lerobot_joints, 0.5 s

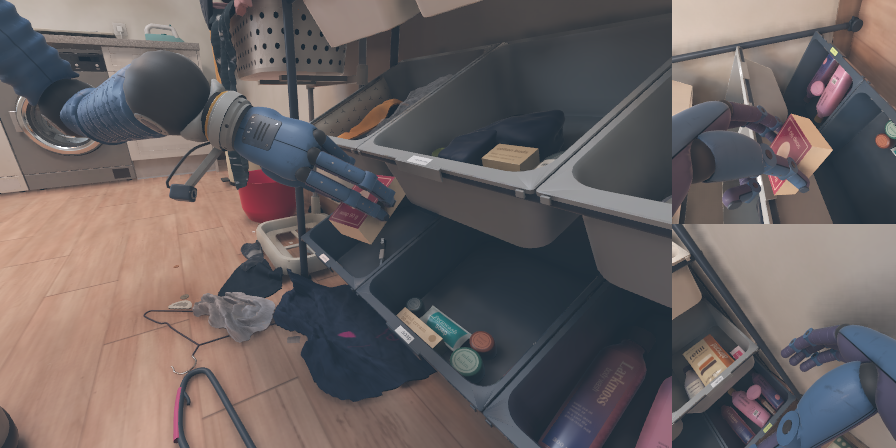R joints 39 13 -20 93 45 -45 56, 871 -23 564, 17 91 -37, 97 -22 -10, 116, tips 15 -27 139, 23 111 142, 6 111 142, -11 111 137. L joints 17 35 -20 109 -15 -47 -8, 735 409 417, 51 63 -58, -81 58 -9, 56, tips 15 -33 144, 25 -104 144, 6 -104 145, -9 -23 72. Torso joints 141. Camera 835 40 537, -28 88 -38, 96 29 -2
{"right_j1.pos": 39.2, "right_j2.pos": 13.3, "right_j3.pos": -19.7, "right_j4.pos": 93.2, "right_j5.pos": 45.2, "right_j6.pos": -45.0, "right_j7.pos": 56.4, "right_grip.pos": 100, "right_thumb_x.pos": 15.0, "right_thumb_y.pos": -27.0, "right_thumb_z.pos": 138.7, "right_index_x.pos": 23.0, "right_index_y.pos": 110.7, "right_index_z.pos": 142.2, "right_middle_x.pos": 6.1, "right_middle_y.pos": 110.9, "right_middle_z.pos": 142.1, "right_ring_x.pos": -10.6, "right_ring_y.pos": 111.5, "right_ring_z.pos": 137.5, "left_j1.pos": 17.2, "left_j2.pos": 35.0, "left_j3.pos": -19.6, "left_j4.pos": 109.0, "left_j5.pos": -15.3, "left_j6.pos": -46.7, "left_j7.pos": -7.8, "left_grip.pos": 48, "left_thumb_x.pos": 15.3, "left_thumb_y.pos": -33.3, "left_thumb_z.pos": 143.7, "left_index_x.pos": 25.0, "left_index_y.pos": -104.2, "left_index_z.pos": 144.2, "left_middle_x.pos": 6.5, "left_middle_y.pos": -104.2, "left_middle_z.pos": 145.3, "left_ring_x.pos": -8.7, "left_ring_y.pos": -23.3, "left_ring_z.pos": 71.6, "t1.pos": 140.9}

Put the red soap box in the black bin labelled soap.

{"right_j1.pos": 39.2, "right_j2.pos": 13.3, "right_j3.pos": -19.7, "right_j4.pos": 93.2, "right_j5.pos": 45.3, "right_j6.pos": -44.9, "right_j7.pos": 56.4, "right_grip.pos": 100, "right_thumb_x.pos": 15.0, "right_thumb_y.pos": -27.0, "right_thumb_z.pos": 138.7, "right_index_x.pos": 23.1, "right_index_y.pos": 110.7, "right_index_z.pos": 142.2, "right_middle_x.pos": 6.1, "right_middle_y.pos": 110.9, "right_middle_z.pos": 142.1, "right_ring_x.pos": -10.6, "right_ring_y.pos": 111.5, "right_ring_z.pos": 137.5, "left_j1.pos": 19.7, "left_j2.pos": 32.8, "left_j3.pos": -18.1, "left_j4.pos": 93.3, "left_j5.pos": -17.2, "left_j6.pos": -34.0, "left_j7.pos": -4.6, "left_grip.pos": 36, "left_thumb_x.pos": 15.3, "left_thumb_y.pos": -39.1, "left_thumb_z.pos": 142.9, "left_index_x.pos": 24.3, "left_index_y.pos": -98.4, "left_index_z.pos": 145.0, "left_middle_x.pos": 6.6, "left_middle_y.pos": -97.9, "left_middle_z.pos": 145.6, "left_ring_x.pos": -8.8, "left_ring_y.pos": -23.3, "left_ring_z.pos": 71.6, "t1.pos": 140.9}
